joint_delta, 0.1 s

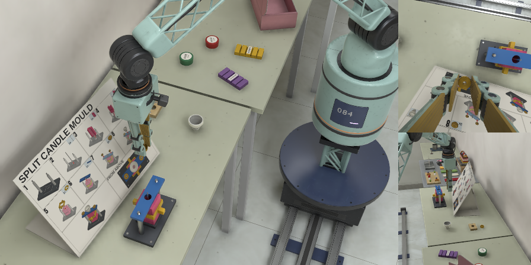R joints 36 42 76 -1 62 -128, 754 -535 185, -1 0 -100, 100 4 -1, 27. Torso joints 25. Base. Camera 1635 -8 1419, -61 -24 -76, -37 93 0

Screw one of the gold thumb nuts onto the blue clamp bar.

R482516463504517426489 B500500500
